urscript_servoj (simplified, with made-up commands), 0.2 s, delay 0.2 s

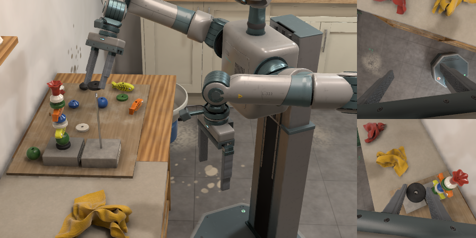R joints 110 37 -86 111 90 -74 41, 631 -75 1189, 43 32 -85, 60 -80 0, 52. L joints -10 115 21 114 117 -88 30, 443 478 1148, 0 0 -100, 0 -100 0, 128. Torso joints 704. Base. Camera 968 1493 2018, -32 -79 -52, -92 38 0
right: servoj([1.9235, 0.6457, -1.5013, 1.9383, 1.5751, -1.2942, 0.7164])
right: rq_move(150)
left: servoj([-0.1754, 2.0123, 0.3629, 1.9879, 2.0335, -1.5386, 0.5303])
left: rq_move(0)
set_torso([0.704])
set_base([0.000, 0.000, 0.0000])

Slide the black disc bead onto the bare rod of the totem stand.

right: servoj([1.8936, 0.6527, -1.5137, 1.9626, 1.5374, -1.2747, 0.7333])
right: rq_move(169)
set_base([0.000, 0.000, 0.0004])
